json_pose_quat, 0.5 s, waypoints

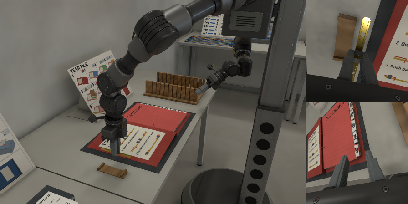R 245 -25 113, 68 39 -62, 0 -85 -53, 32. L 416 573 73, 1 0 -100, -1 -100 0, 13. Base. Camera -40 1306 690, 35 -83 -43, -92 -39 1
{"right": {"position": [0.245, -0.025, 0.113], "rotation": [0.257, -0.895, 0.099, -0.350], "gripper": 0.032}, "left": {"position": [0.416, 0.573, 0.073], "rotation": [0.000, -1.000, 0.006, -0.003], "gripper": 0.013}, "base": [0.000, 0.000, 0.000]}

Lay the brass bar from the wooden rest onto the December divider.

{"right": {"position": [0.246, -0.025, 0.113], "rotation": [0.257, -0.896, 0.099, -0.349]}, "left": {"position": [0.425, 0.383, 0.079], "rotation": [-0.001, -1.000, 0.006, -0.001], "gripper": 0.000}}
